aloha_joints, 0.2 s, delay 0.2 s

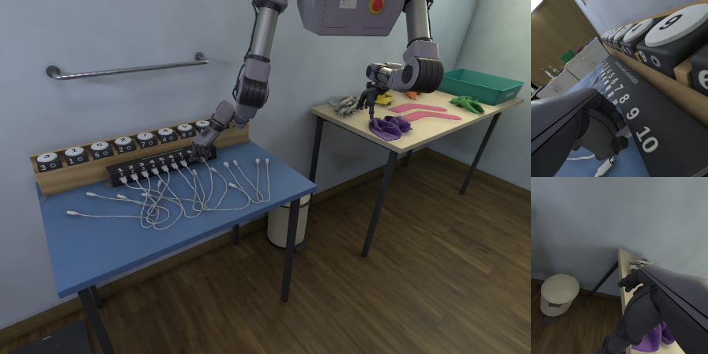R joints -52 -8 136 0 -47 -8, 189 -251 205, 0 0 -100, 100 0 0, 96, tips 15 -12 123, 26 105 124, 5 106 125, -16 106 122, -40 102 103. L joints -26 14 83 -21 -78 127, 147 480 38, -2 3 -100, 41 -91 -3, 11, tips 13 -34 124, 22 -59 125, 5 -59 125, -12 -42 56, -28 -39 51. Torso joints 641. Base. Camera -1049 457 695, 83 -18 -54, -18 -98 4
[-0.457, 0.247, 1.454, -0.370, -1.355, 2.216, 0.11, 0.013, -0.034, 0.124, 0.022, -0.059, 0.125, 0.005, -0.059, 0.125, -0.012, -0.042, 0.056, -0.028, -0.039, 0.051, -0.907, -0.138, 2.371, -0.003, -0.818, -0.136, 1.00, 0.015, -0.012, 0.123, 0.026, 0.105, 0.124, 0.005, 0.106, 0.125, -0.016, 0.106, 0.122, -0.040, 0.102, 0.103, 0.641, 0.000, 0.000, 0.000]

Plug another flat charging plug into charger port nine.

[-0.427, 0.248, 1.436, -0.377, -1.357, 2.205, 0.01, 0.020, -0.071, 0.105, 0.021, -0.042, 0.118, 0.005, -0.041, 0.116, -0.011, -0.041, 0.057, -0.027, -0.039, 0.052, -0.900, -0.140, 2.370, -0.003, -0.823, -0.138, 1.00, 0.015, -0.012, 0.123, 0.026, 0.105, 0.124, 0.005, 0.106, 0.125, -0.016, 0.106, 0.122, -0.040, 0.102, 0.103, 0.641, 0.000, 0.000, 0.000]
